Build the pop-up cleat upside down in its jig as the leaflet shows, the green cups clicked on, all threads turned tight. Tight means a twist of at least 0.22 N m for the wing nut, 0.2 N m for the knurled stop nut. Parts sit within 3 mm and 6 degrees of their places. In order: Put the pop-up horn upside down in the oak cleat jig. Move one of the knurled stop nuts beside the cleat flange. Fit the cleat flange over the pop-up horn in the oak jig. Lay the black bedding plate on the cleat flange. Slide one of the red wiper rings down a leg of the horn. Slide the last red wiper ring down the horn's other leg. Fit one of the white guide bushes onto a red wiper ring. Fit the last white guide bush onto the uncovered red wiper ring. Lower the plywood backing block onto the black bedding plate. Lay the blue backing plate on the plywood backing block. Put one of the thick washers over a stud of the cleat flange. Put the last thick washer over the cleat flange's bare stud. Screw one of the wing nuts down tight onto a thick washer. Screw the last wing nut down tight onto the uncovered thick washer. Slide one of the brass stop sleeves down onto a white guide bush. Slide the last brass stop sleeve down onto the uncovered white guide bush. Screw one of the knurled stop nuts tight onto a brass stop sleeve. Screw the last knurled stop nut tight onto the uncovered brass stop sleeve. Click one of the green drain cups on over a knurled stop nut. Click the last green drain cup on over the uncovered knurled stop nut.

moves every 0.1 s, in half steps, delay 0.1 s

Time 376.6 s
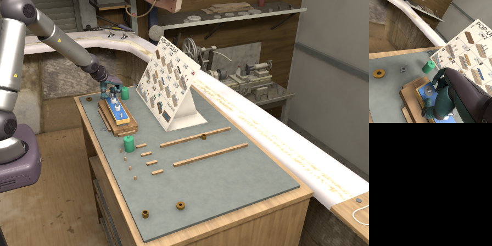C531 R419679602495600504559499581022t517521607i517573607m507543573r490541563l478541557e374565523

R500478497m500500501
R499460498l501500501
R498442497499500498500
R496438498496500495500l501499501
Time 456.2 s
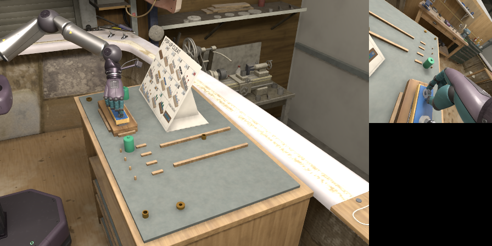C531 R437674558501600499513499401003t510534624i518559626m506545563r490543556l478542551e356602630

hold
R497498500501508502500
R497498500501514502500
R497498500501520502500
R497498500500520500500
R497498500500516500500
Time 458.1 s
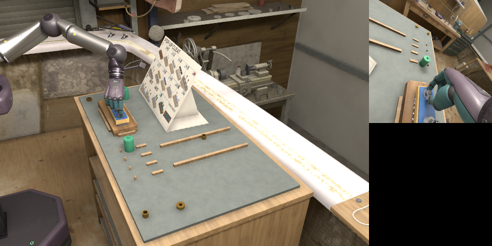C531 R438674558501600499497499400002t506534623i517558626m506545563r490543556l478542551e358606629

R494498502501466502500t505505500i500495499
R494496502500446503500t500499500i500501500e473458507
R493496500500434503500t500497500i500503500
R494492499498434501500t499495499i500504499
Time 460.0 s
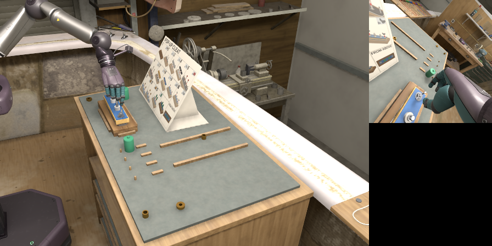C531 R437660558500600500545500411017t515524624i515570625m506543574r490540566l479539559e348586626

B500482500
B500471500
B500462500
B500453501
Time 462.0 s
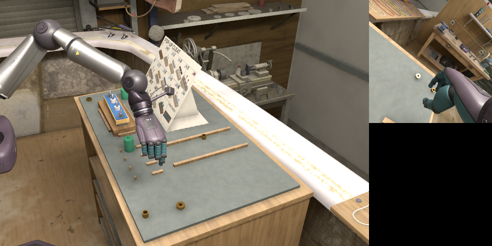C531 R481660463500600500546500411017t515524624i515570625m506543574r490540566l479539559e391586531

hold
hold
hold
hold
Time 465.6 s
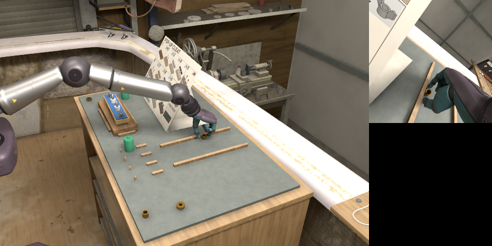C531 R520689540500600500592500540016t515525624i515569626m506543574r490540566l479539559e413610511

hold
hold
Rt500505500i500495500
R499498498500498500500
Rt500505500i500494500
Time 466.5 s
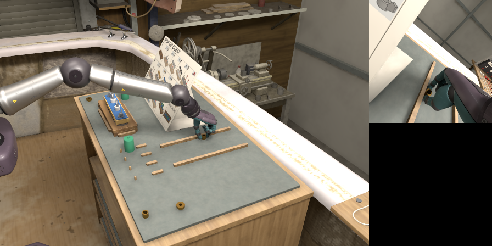C531 R521690540500600500591500541007t515531625i515561626m506543574r490540566l479539559e414611511

Rt501509497i502491497m500500497r500500497l500500497
R497498500l501500497
R497484500t501509498m500500497r500500497
R493468500m500500497r500500497l501501498e492484509
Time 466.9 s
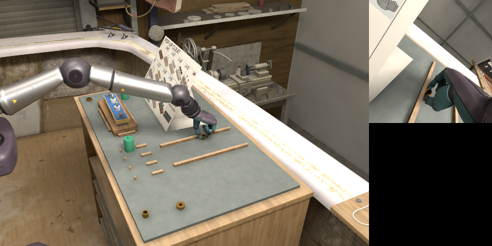C531 R521690540500600500591500541005t515532624i516561626m507544572r490540563l479539557e414611511

R470448503500498500500i501491497m500500497l501500498
R440436507500496500500m500500497r500500497l500500498
R402434513500492500500m500500497r500501497l500500498
R372440515500488500500
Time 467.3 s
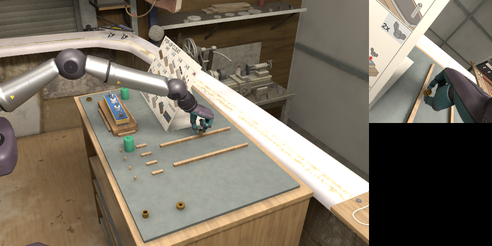C531 R516683541500600500591500542005t515532624i516560625m507544568r490540560l479540554e411604512

R353446517500486500500m500500497r500501498l500501498
R344450518500486500500
R344452521500486500500
R345452525498486501500i501492498m500501498r500501499l500501499
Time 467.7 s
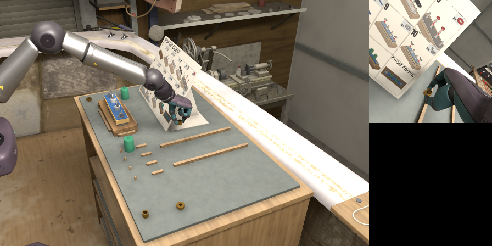C531 R494674544501600500588499548005t515532624i516560625m507544565r490541558l478541552e398582510

R347452536500486503500
R350452546500486503500
R357452559500486503500r499501499
R362452570500484503500
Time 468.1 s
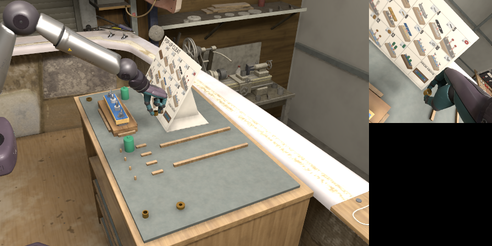C531 R470667550500600500584500554006t515532624i516561626m507545563r490542557l478541551e382567508

R369454579500484500500
R375454590500486500500
R380454596500486500500
R383454601501486502500
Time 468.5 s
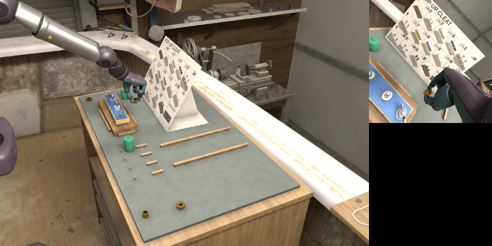C531 R453661562500600500580500560006t515532624i516561626m507545563r490542556l478541551e367559510

R386454602501486502500
R389456599501488502500
R401474588498490501500
R418496571498492501500
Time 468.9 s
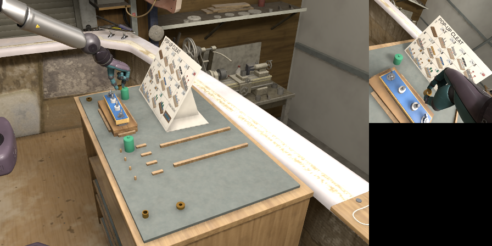C531 R433653580500600500575500566006t515532624i516561626m507545563r490542556l478541551e355556513

R448524544500494500500
R474540522
R489536506
hold
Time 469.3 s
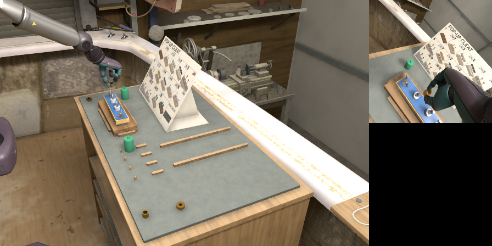C531 R425656588500600500573500569006t515532624i516561626m507545563r490542556l478541551e351556517

Rt502509497r500501499
hold
hold
hold
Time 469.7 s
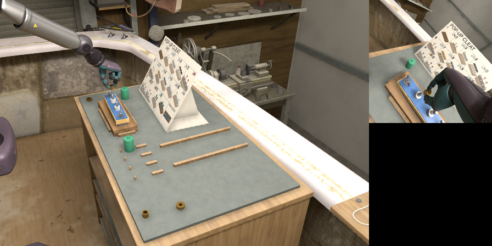C531 R424658588500600500573500569006t516532624i516561626m507545563r490543556l478542551e352557518

hold
R500498497
R501498494
hold
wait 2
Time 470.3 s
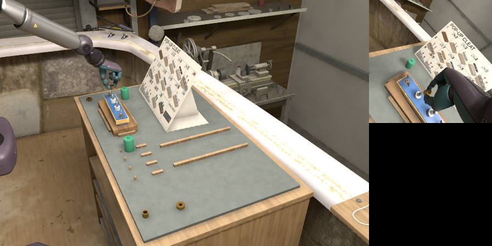C531 R424658588500600500573500569006t516532624i516561626m507545563r490543556l478542551e352557517

hold
R497508500503500498500
R497518502508498494500
R497526502
R497528500
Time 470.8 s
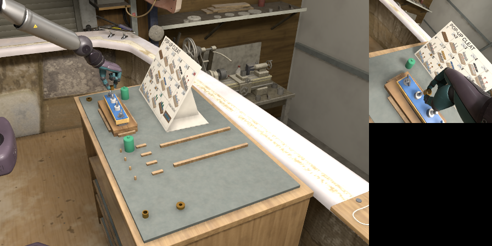C531 R424659588500600501572499569006t516532624i516561626m507545563r490543556l478542551e352557517

R498526497503500498500
R498524497
R498522497
R500522497
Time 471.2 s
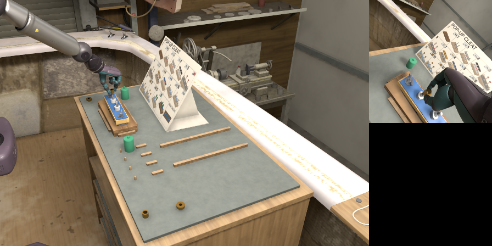C531 R424664588503600504572496569006t516532624i516561626m507545563r490543556l478542551e354558518

R499524498
R499524498
R499522498
R499518496
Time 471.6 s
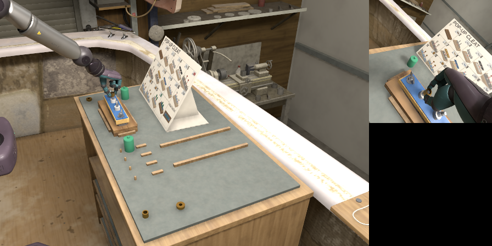C531 R424668588503600504572495569006t516532624i516561626m507545563r490543556l478542551e357559519

R500512497t500508498i501490497
hold
R499502498
hold
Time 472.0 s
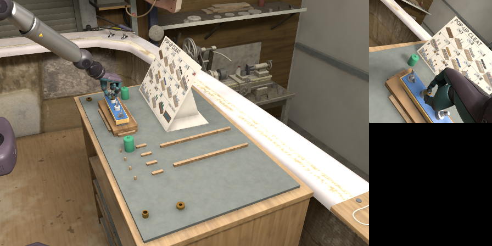C531 R424670588503600504572495569006t516532624i515561626m507545563r490543556l478542551e358560520

hold
Rt501504499i501495499
Rt501500500i500501500
Rt500498500i500502500
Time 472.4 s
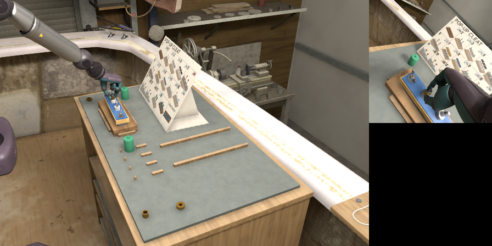C531 R424670588503600504572495569006t516531624i516561626m507545563r490543556l478542551e358560520

Rt500496500i500504500
Rt499493500i499507500m500500502r500499502l500499502
Rt499496500m500497504r501497503l500499504
Rt500498500i500503499m500500505r500498506l500499503
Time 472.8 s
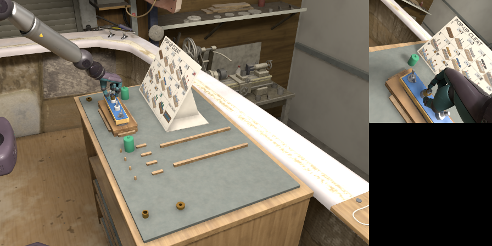C531 R424670588503600504572495569015t515526624i515567626m507545564r490542557l478541552e358560520

Rm500500504r500499504l501499505
Rm500500502
Rm499501504r500500502l501499504
R498484497r500500502l500500502
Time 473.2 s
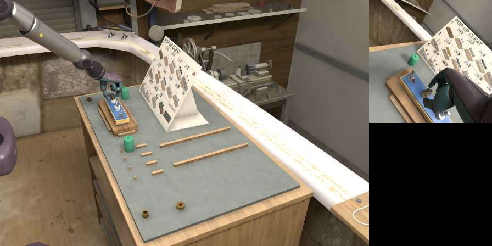C531 R424670588503600504572495569016t515525624i515569625m507543569r490540562l478539558e358560520

R498458497m500501503r500500502
R505438479500502500500m500500502r500500502
R516430451500506500500r500500502e465476459
R529446411500512500500m500500501r500500502
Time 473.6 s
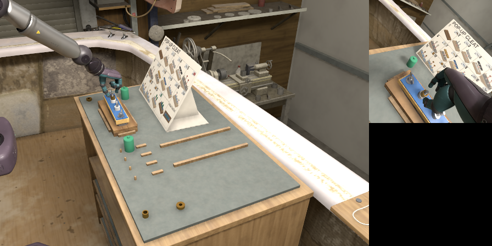C531 R424666588503600504572495569017t515525624i515569625m506544572r490540564l478539559e356558519

R540474376498516501500m500499501
R547498351498520501500
R550512339498520501500m500500501
R552516335498522501500m500500501
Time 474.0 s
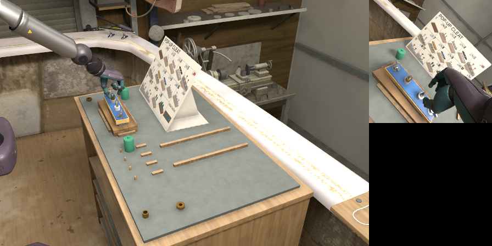C531 R431660569503600503578496563016t515525624i515569625m506543574r490540566l478539559e353555509

R552518335498522501500
R552518335498522501500
R551518333498520501500
R551518333498520501500
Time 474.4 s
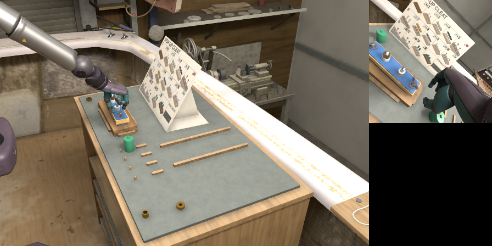C531 R438663543502600502585497553016t515525624i515569625m506543574r490540566l478539559e356553498

R552518332500522500500
R551520333500522500500
R551520333498522501500
R551518333498522501500
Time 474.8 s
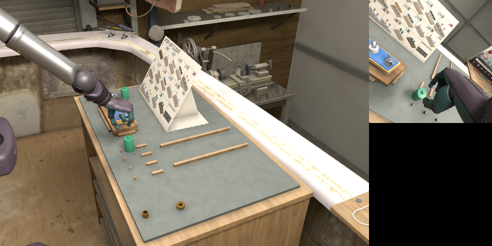C531 R446666518502600502590498543016t515525624i515569625m506543574r490540566l478539559e360554487

R551518333498522501500e531516445
R552518335500522500500
R551520333498522501500
R552518335498522501500
